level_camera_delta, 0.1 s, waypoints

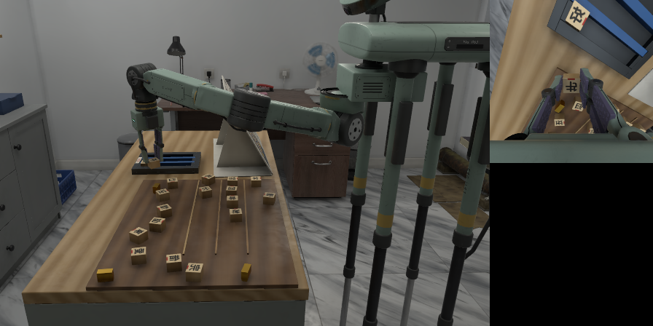R -287 424 1195, 3 100 2, 84 -3 54, 29. Base. Camera 508, 0 35 94, 100 0 0

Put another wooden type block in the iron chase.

R500500506500511499492 B501500500
